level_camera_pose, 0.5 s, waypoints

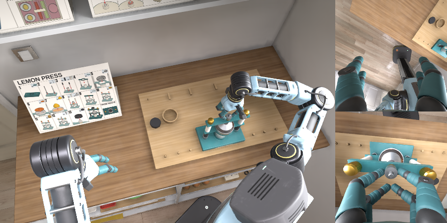R 256 955 490, 0 100 0, -94 0 -34, 25, tips 18 -20 130, 19 21 131, -19 7 126, -19 -8 127. L -202 660 137, 0 100 0, 72 0 69, 112, tips 19 66 131, 19 -66 131, -19 -66 131, -19 66 131. Base. Camera 2047, 0 89 46, 100 0 0
R564739372500600500406500466025t500500500i500500500m500500500r500500500 L450665284500600500572500569112t500500500i500500500m500500500r500500500 B500500500

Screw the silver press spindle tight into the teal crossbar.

R561739368500600499505499400033t500496501i500504500m500517505r500485505
